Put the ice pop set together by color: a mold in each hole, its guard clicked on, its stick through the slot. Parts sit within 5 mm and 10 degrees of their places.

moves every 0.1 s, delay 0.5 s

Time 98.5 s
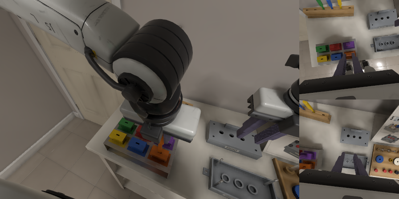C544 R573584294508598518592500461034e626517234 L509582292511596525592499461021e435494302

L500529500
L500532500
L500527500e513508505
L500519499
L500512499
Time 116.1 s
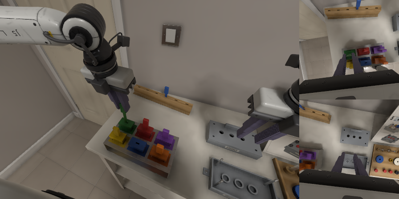C544 R573584294508598518592500461034e626517234 L478583322508598519592500461021e398515298

L500532499
L500527500
L500519500
L500512500500499500500
L500506500
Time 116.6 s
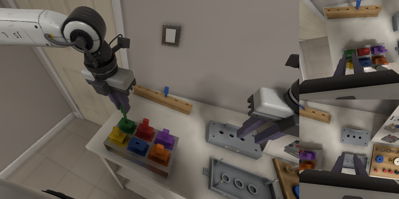C544 R573584294508598518592500461034e626517234 L478586322508598519592500461021e398515299

hold
hold
L500500500
hold
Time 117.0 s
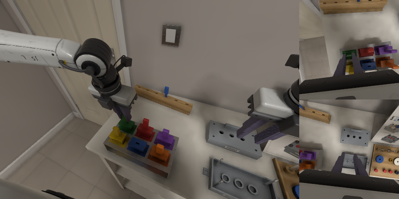C544 R573584294508598518592500461034e626517234 L478597322508598519592500461021e399520300

hold
hold
L500500500500500500521
hold
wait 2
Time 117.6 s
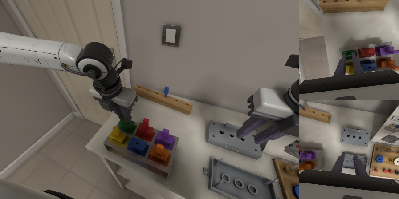C544 R573584294508598518592500461034e626517234 L478598322507598519592500462021e399520301

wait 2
L500494500
L500479500
L506471507500501500500
L521480524
L534493539499502500500
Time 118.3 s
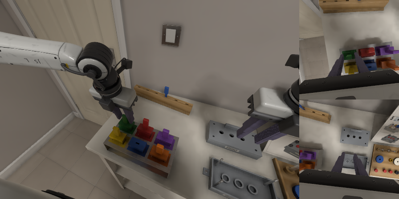C544 R573584294508598518592500461034e626517234 L478598322507598519592500462042e399520301

L539502545499503500500e545498522
L540505546500503500500e546500520
L539507546500502500500e548504518
L539508546500502500500
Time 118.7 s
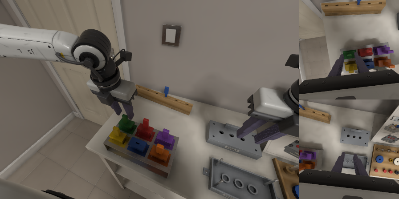C544 R573584294508598518592500461034e626517235 L479591323508598519592500461042e399518300

L540509546500502500500
L539509545501502500500
L535509542501502500500
L532507539501502499500
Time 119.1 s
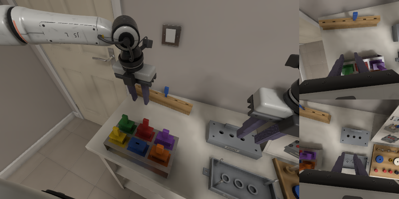C544 R573584294508598518592500461034e626517234 L494590341508598516591500458042e417517309

L526506531501502499500e545521498
L519506523
L510504514502501500500
hold
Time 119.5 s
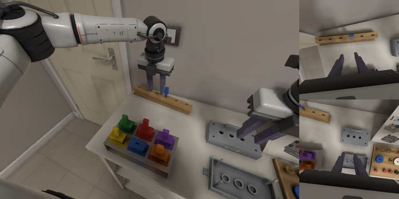C544 R573584294508598518592500461034e626517234 L511594360507599515589500455042e440522315

hold
hold
hold
L501511500
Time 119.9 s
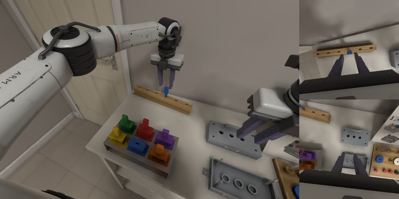C544 R573584294508598518592500461034e626517234 L522597373508599514588499453042e461530314

L501522500
L501523499
L500515500
L499508500
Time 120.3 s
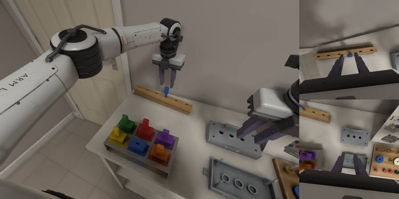C544 R573584294508598518592500461034e626517234 L523597375508599515588500452042e462530314

hold
hold
hold
L501499500500500500474
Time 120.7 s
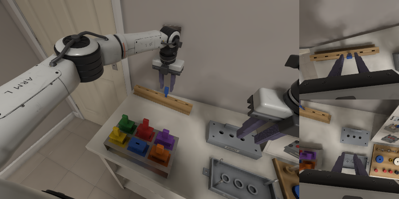C544 R573584294508598518592500461034e626517234 L523604375508599515588500452042e462534314

hold
hold
hold
hold
hold
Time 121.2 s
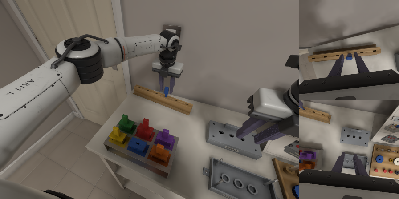C544 R573584294508598518592500461034e626517234 L523606375508598515588500452042e462535314

L500488500
L500466500
L497448495
L493444485499499501500
L488450473499498501500
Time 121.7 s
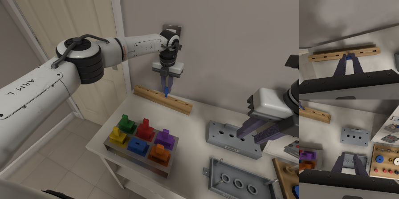C544 R573584294508598518592500461034e626517234 L523606375508598515588500452021e462535314

L484460462498497500500
L479469454
L476477448498498501500
L475483444498498501500e459480492
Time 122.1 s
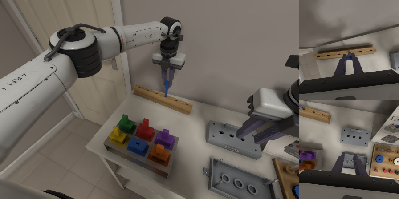C544 R573584294508598518592500461034e626517234 L523593374508598516588500452021e461528314

L475488442498498501500e462484491
L474492442497498501500e465490491
L474496442497498501500e469492490
L474499441497498501500
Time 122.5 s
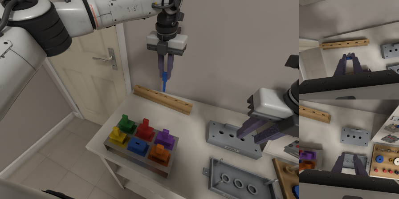C544 R573584294508598518592500461034e626517234 L517574359508599515589500455021e446516313

L475502441498497501500
L478505448
L484508463498499501500
L491516479e493502499
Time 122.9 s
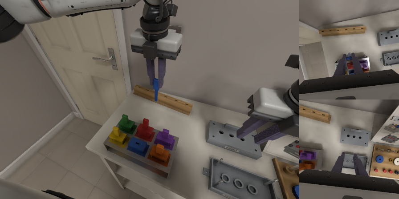C544 R573584294508598518592500461034e626517234 L506568335506599515591500458021e428509310

L497529491498499500500e497508503
L499530497
L500517499
hold
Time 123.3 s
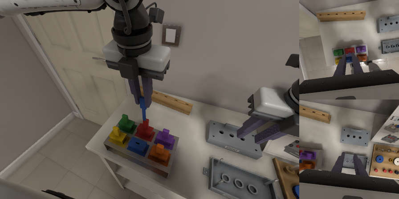C544 R573584294508598518592500461034e626517234 L495568311506599514592500461021e417507305

hold
L500493500
L500487500500501500500
L500489500
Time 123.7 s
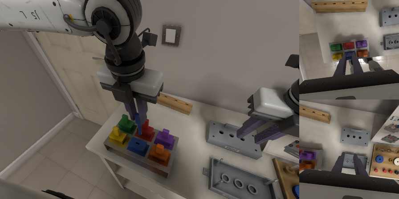C544 R573584294508598518592500461034e626517234 L493578305505599512593500462021e415510306

L499496500500500501500
hold
hold
L495511489
